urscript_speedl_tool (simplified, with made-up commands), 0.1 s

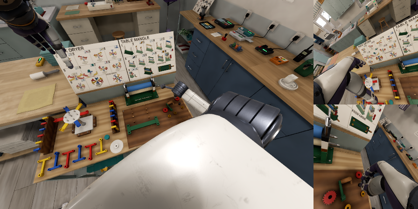R 144 632 484, 0 100 0, 30 0 95, 6, tips 15 35 124, 24 56 125, 6 58 125, -10 41 57, -21 41 52. L -317 214 334, 0 100 0, 63 0 -78, 96, tips 15 12 123, 21 -106 124, 4 -106 125, -13 -107 122, -28 -104 102. Base. Head -39 57. Camera 782, 0 84 54, 100 0 0

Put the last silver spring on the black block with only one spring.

right: speedl(in_tool([0.176, 0.063, -0.138, 0.04, -0.01, 0.15]), a=5)
right: rq_move(255)
right: set_thumb([0.000, 0.000, 0.000])
right: set_index([0.000, 0.000, 0.000])
right: set_middle([0.000, 0.000, 0.000])
right: set_ring([0.000, 0.000, 0.000])
right: set_little([0.000, 0.000, 0.000])
left: speedl(in_tool([0.000, 0.000, 0.000, 0.00, 0.00, 0.00]), a=5)
left: rq_move(0)
left: set_thumb([0.000, 0.000, 0.000])
left: set_index([0.000, 0.000, 0.000])
left: set_middle([0.000, 0.000, 0.000])
left: set_ring([0.000, 0.000, 0.000])
left: set_little([0.000, 0.000, 0.000])
set_base([0.000, 0.000, 0.00])
set_head([0.00, 0.00])
